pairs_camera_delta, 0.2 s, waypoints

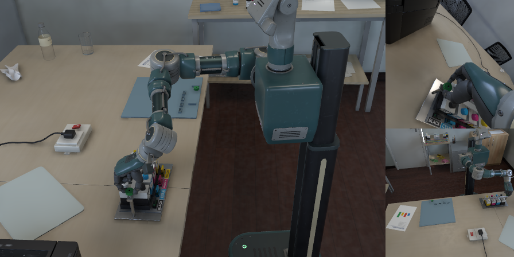R -193 188 1320, 1 81 59, -99 -6 9, 10, tips 16 30 124, 15 65 125, 7 45 62, -10 43 56, -22 42 51. Base. Camera 1768, -5 -82 -57

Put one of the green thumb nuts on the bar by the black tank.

position x=+0 y=+5 z=+3 rotation rx=-0.1 ry=+0.0 rz=+0.0 grip=-10 thumb thumb_x=+2 thumb_y=+13 thumb_z=-3 index index_x=+2 index_y=-13 index_z=-4 ring ring_x=+0 ring_y=+0 ring_z=+0 little little_x=+1 little_y=-1 little_z=+0 | base forward=+0 left=+0 turn_left=+0.0
